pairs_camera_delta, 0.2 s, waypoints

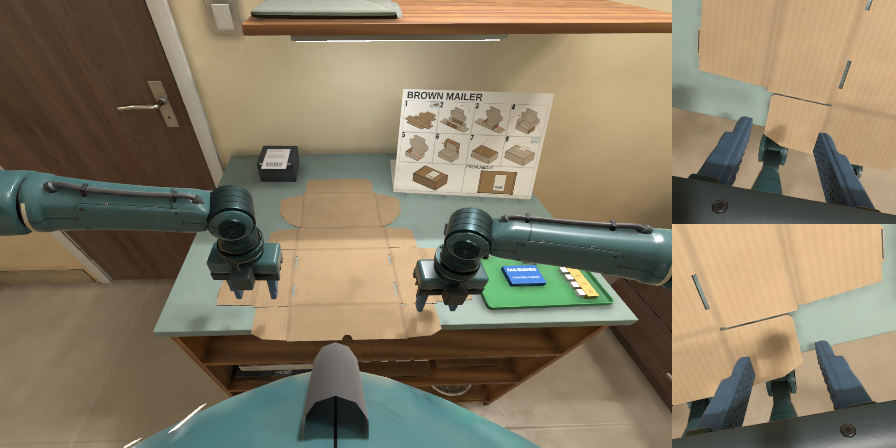R 201 161 562, 2 70 71, 100 -2 -1, 55. L -153 130 541, -3 70 71, 100 2 3, 55. Base. Head 0 45. Camera 563, 0 -71 -71

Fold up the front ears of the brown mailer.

R: position x=+0 y=+8 z=+8 | L: position x=-2 y=+34 z=+18 rotation rx=-0.1 ry=+0.0 rz=+0.0 | base forward=+0 left=+0 turn_left=+0.0 | head pan=-0.1 tilt=+0.0
